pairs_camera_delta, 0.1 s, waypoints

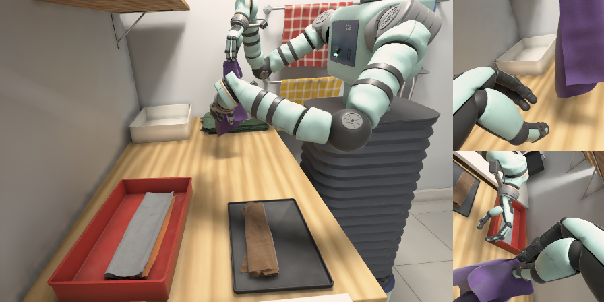R 21 -321 916, -11 92 37, -44 29 -85, 0, tips 13 30 106, 19 42 105, 3 42 106. L -2 -101 855, 29 55 78, 75 37 -54, 27, tips 12 -19 104, 18 -59 105, 3 -60 105. Base. Camera 1258, -5 -90 -43

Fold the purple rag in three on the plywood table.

R: position x=-1 y=+0 z=+0 rotation rx=+0.6 ry=-7.8 rz=-4.0 grip=+1 thumb thumb_x=+2 thumb_y=+23 thumb_z=-9 index index_x=-3 index_y=-14 index_z=-6 middle middle_x=+1 middle_y=-7 middle_z=-4 | L: position x=-2 y=-4 z=+6 rotation rx=+1.2 ry=+0.6 rz=-4.7 grip=-1 thumb thumb_x=+0 thumb_y=+0 thumb_z=+0 index index_x=+0 index_y=+0 index_z=+0 middle middle_x=+0 middle_y=+0 middle_z=+0 | base forward=+0 left=+0 turn_left=+0.0
